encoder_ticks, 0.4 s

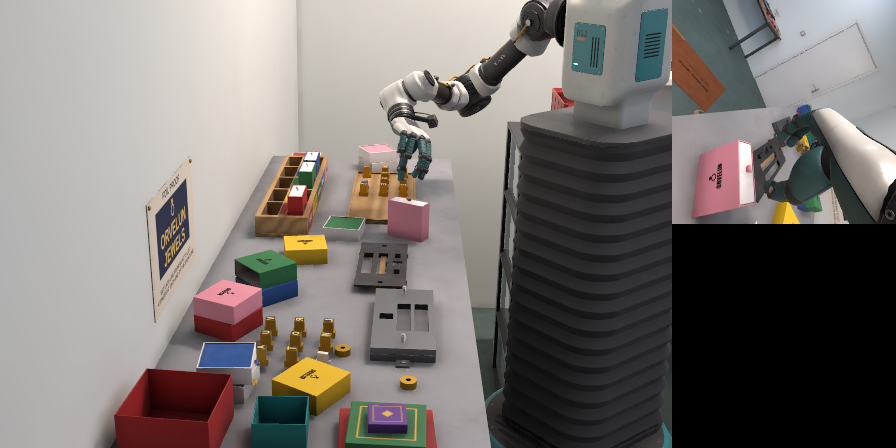R joints -5 48 125 88 -58 -69, 409 -207 152, 45 26 -85, 8 94 33, 55, tips 15 12 125, 24 82 126, 6 82 125, -10 40 65, -21 40 59. Torso joints 387. Base. Camera 1688 1305 738, -54 -77 -34, -82 58 0
1992,2594,3469,3050,1388,1265,55,15,12,125,24,82,126,6,82,125,-10,40,65,-21,40,59,387,0,0,2048

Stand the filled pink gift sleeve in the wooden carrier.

2057,2475,3478,2849,1225,1666,58,15,10,125,23,83,126,6,84,125,-10,40,66,-21,40,59,387,0,0,2048
